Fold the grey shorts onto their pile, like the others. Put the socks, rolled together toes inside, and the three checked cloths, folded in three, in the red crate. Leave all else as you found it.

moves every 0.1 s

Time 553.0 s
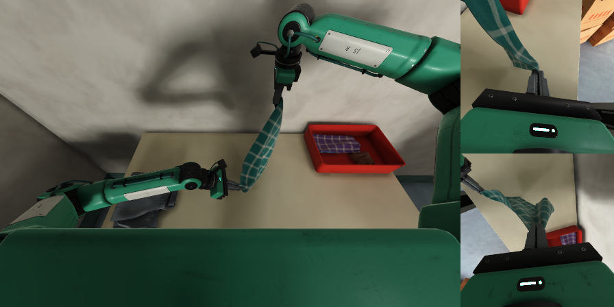C555 R541591368500600502521498598002e618546316 L508654315577564507510500400002e376621290 E500554

R504506501500517505500 L489491494500496506500
R503506500499517504500 L489491496499496506500
R504506499499517503500 L488491498499496507500
R504506498500517501500 L487490499499497506500
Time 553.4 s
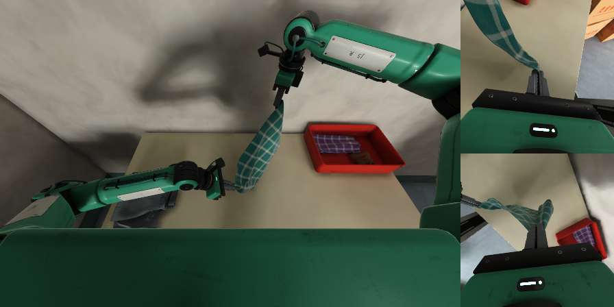C555 R543594369496600502545500589002e621548314 L503650314570571511516500401002e375619289 E500554

R504507498500517500500 L486489499499498506500
R504507498500517500500 L486488499499498506500
R505507497500517500500 L485488499499498506500e494486508
R505508497499517499500 L485487500498498505500
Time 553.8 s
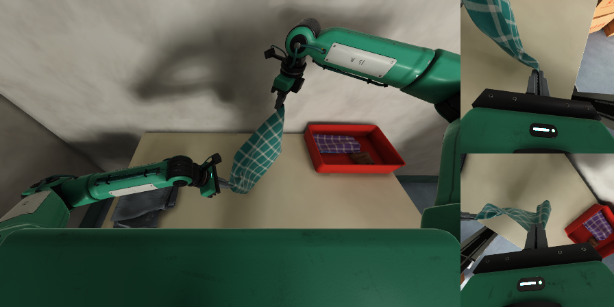C555 R545597368496600503566500575002e623549313 L497646314563577512519500402002e372615292 E500554

R505508497499517499500 L484487500498498505500
R504508497499517500500 L484487500499498506500
R505509496500517500500 L484487500499498506500
R505509496500518500500 L484487499498498506500
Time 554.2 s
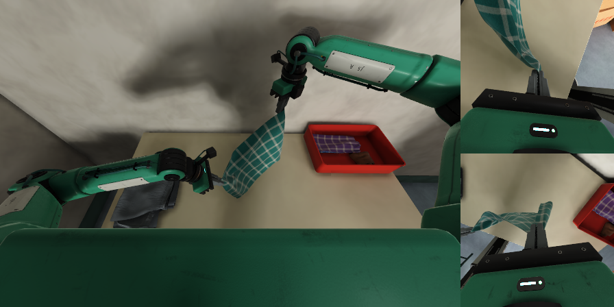C555 R547602367498600502583501555002e624551312 L490640315556582512522499403002e369609294 E500554

R505508495500518500500 L484486500498498506500
R505508495499517499500e501499499 L484487501499497506500
R505508496499517499500 L485488501499498505500
R505508496499517500500 L486488500499498505500
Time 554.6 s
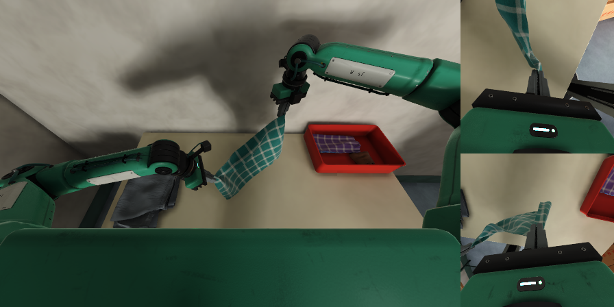C555 R549606366499600501595501532002e625551311 L483635316549586512526500403002e366603295 E500554

R505508495500517500500 L487489500499498506500
R506508495500517499500 L488490501498498506500
R506508495499517499500 L490491501498498506500
R505507495499517500500 L491492501499498506500
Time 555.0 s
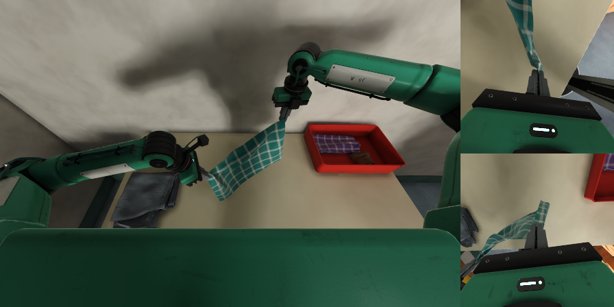C555 R552609364500600500600500506002e627553310 L478631316540591512529500404002e366599298 E500554

R505507495499518500500 L492493501499499505500
R505506495499518500500 L494494501499500504500
R506506495499517501500 L495495502499502504500
R506506494499517501500 L495495504499503504500
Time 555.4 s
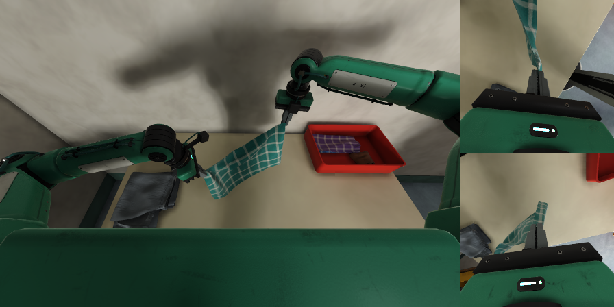C555 R554613363499600499598501480002e629554308 L476628318535593510527500404002e367596300 E500554

R506506494499517501500 L495494506499503503500
R505506494499517501500 L495495507500503503500
R505505494499517501500 L495495509500504503500
R505505493499517501500e504501496 L495495510499504504500
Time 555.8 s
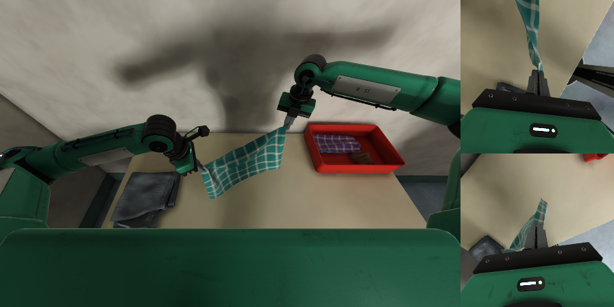C555 R556616360497600498590502456002e632556306 L473627322530595508522501403002e367593302 E500554

R506505493499517501500e505500495 L496495512499503504500
R506505493499517501500 L496496513500503503500
R506505493499518501500 L496496514500503503500
R506505492499518501500 L496496515500503504500
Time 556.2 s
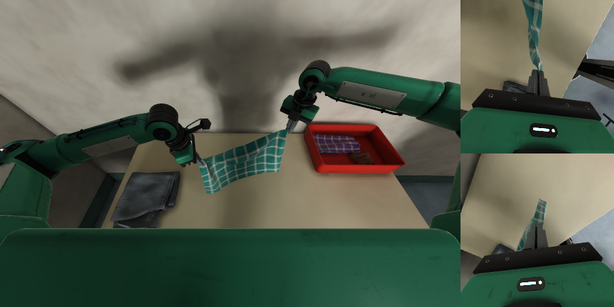C555 R559618358495600497575502434002e634557303 L472625328526597505518501402002e369591305 E500554

R506505492499517501500 L496496516500504504500
R506505492499517501500 L496497516500504503500
R506505492499517501500 L497497518499503503500
R506504492498517501500 L497497518499503503500
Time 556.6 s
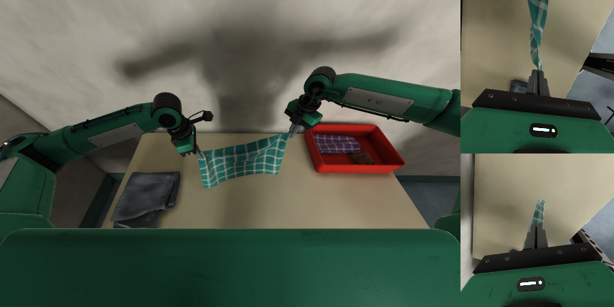C555 R562621355492600497555502417002e638558299 L471624336521598503512500401002e371589308 E500554

R506504492498517500500 L497498519500503504500
R506504492499517500500 L498498519500503504500
R506504492499515501500 L498499517500503503500
R505503493499513501500e505500494 L498499515500503502500
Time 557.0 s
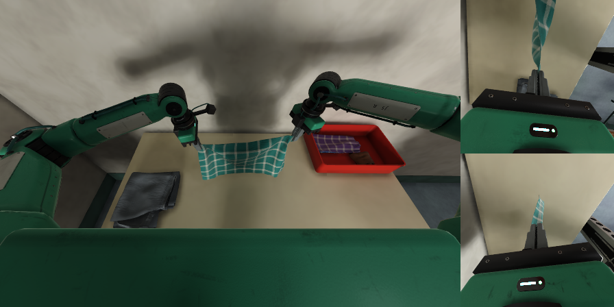C555 R564623352491600497534500406002e640560295 L470624344516599502507500400002e375587312 E500554

R503501495500510501500e504499496 L499499510500502502500
R501500496500506500500e501499499 L499499505
L499499502
hold
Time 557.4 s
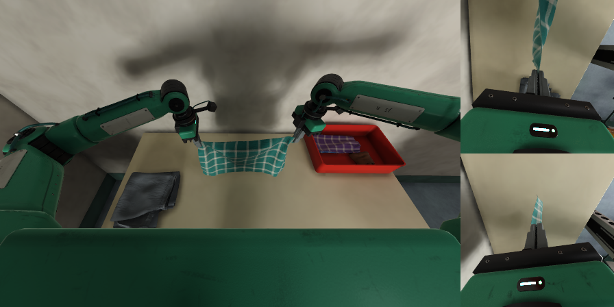C555 R565624351490599497527500404002e642559294 L470624347515599501506500400002e376587314 E500554

hold
R500499499
L500499498500501500500
hold
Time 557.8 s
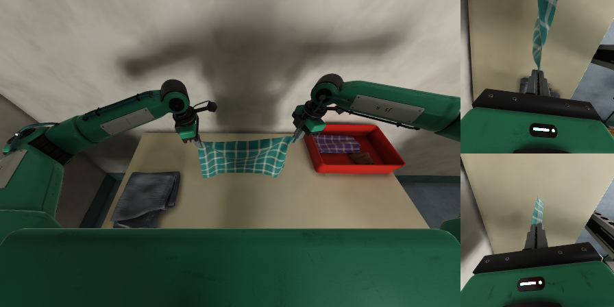C555 R565624351490599497527500404002e642559294 L470623347515599501506500400002e376587314 E500554

R499499499
hold
hold
hold
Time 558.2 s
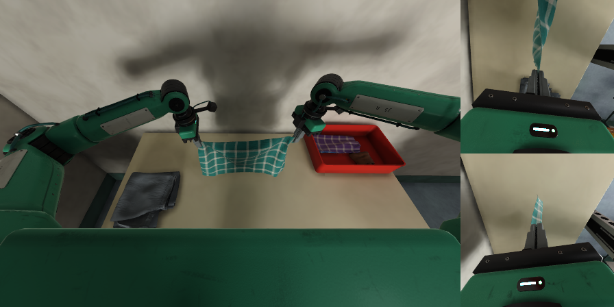C555 R565624351490600497527500404002e642559294 L470624347515599501506500400002e376587314 E500554

hold
hold
hold
hold
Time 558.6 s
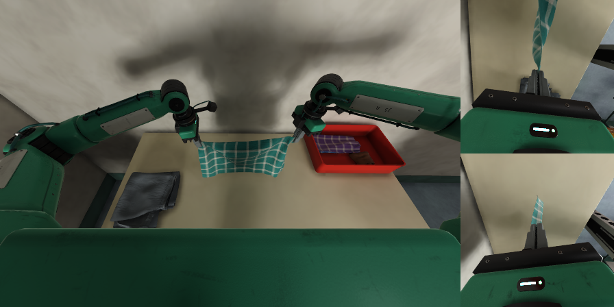C555 R565624351490599497527500404002e642559294 L470623347515599501506500400002e376587314 E500554

hold
hold
hold
hold
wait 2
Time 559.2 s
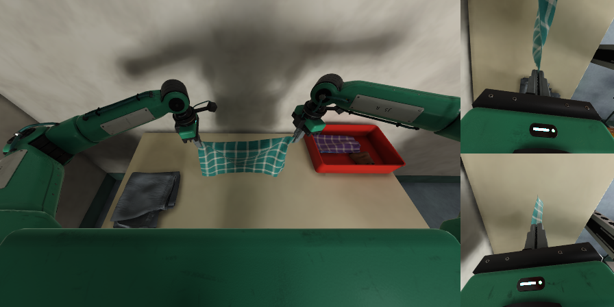C555 R565624351490599497527500404002e642559294 L470623347515599501506500400002e376587314 E500554

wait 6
R501499499500501500500 L501500502500501500500
R503500498 L503500506500502501500
R507501498500501500500 L506501511500504501500
R511502498501502499500 L509502517500505502500
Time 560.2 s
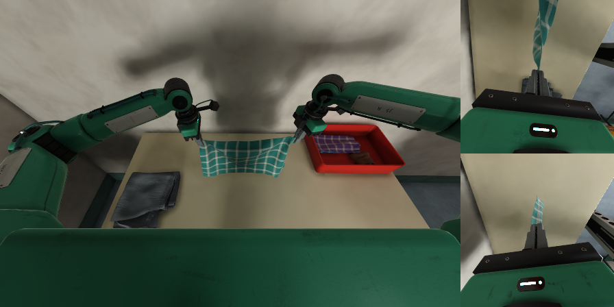C555 R567624351490600497526500403002e643559293 L471624350514599500502500400002e379587316 E500554

R514502498501503499500 L513503522501507503500
R515503497500502499500 L515503524501508503500
R515503497500502499500 L515503524501509503500
R514503497500503498500 L515503525501509503500
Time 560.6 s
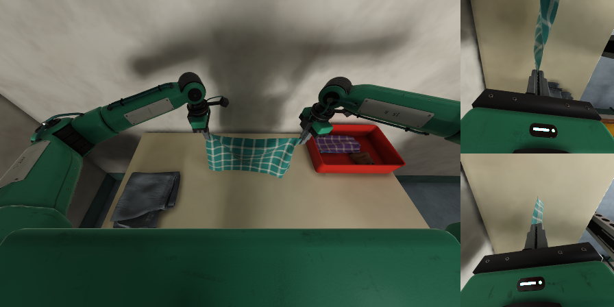C555 R572626350492600498523500403002e645560288 L477625359510600499493500400002e389586322 E500554

R513502497500503498500 L515502525501508503500
R512502497501502499500 L515503524501508502500e527493515
R512503498501502499500 L515503524501508502500
R511503498500503498500 L516502524501508503500
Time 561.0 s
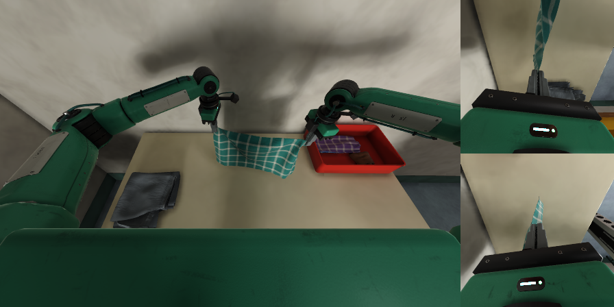C555 R579627349494600499519500402002e647560284 L485627371505600499479500402002e400583328 E500554

R511502498500503498500 L517503524501509503500
R510502498500502499500 L517503524502509503500
R509502497500502499500 L517503523502508502500
R509502497501503499500 L517502523502508502500
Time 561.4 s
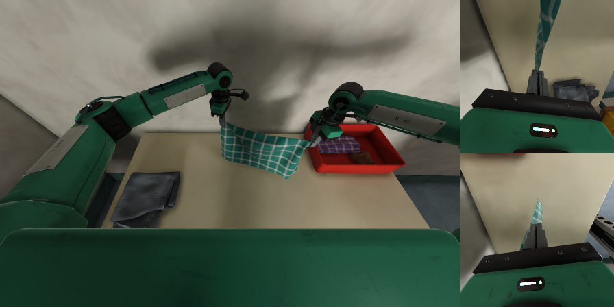C555 R583629349496600499516500401002e648561282 L493629382500600500466500406002e413581333 E500554

R509502498501503499500 L517502523502508503500
R508503499500502498500 L518502523502508503500
R508503499500502498500 L518503523502508502500
R507502499500503499500 L518503522502508502500
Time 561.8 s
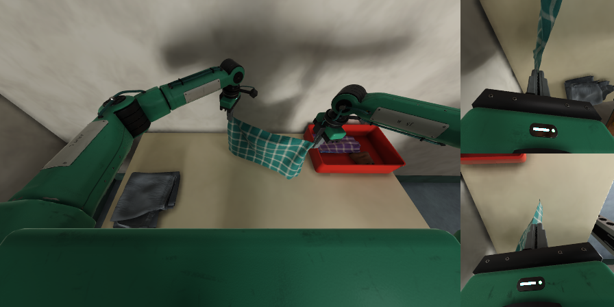C555 R587631348498600500512500401002e649561280 L501630392496600502455500411002e428579335 E500554

R507502499500503499500 L518502522502508502500
R507502498500502499500 L519502521502508502500
R506502498501502499500 L517502519502508502500
R504501499501502499500 L515502516502507502500
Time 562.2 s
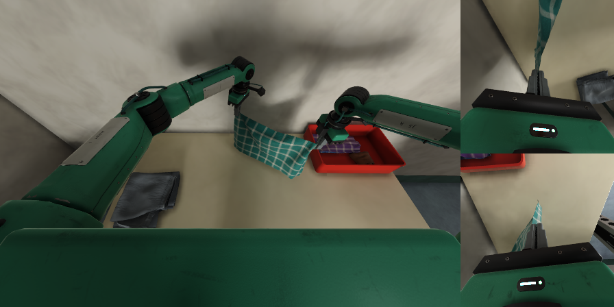C555 R591632348499600500508500400002e650562278 L509632402493600504445500417002e444576336 E500554

R502500499 L510501511502504502500
R501500499500501499500 L505500506501502501500
L501499502501501500500
hold
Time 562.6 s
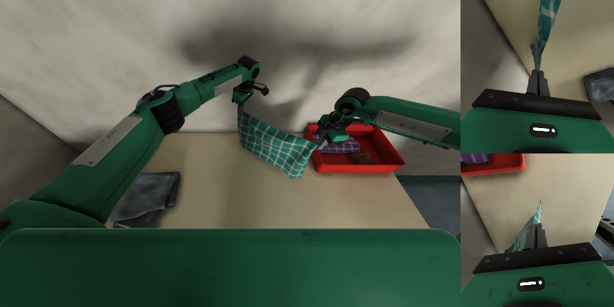C555 R592633348500600500507500400002e650562278 L513632406491599506441500419002e452575335 E500554

R498498499
hold
hold
hold
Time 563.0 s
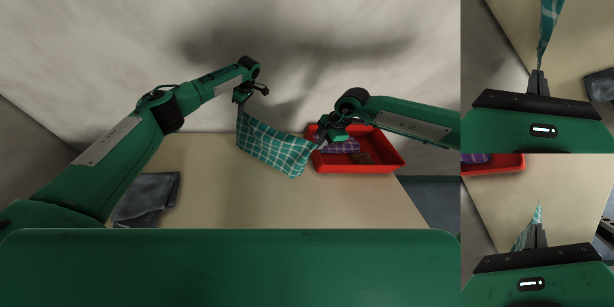C555 R592632348500600500507500400002e650562278 L513632406491599506441500419002e452575335 E500554

hold
hold
hold
hold
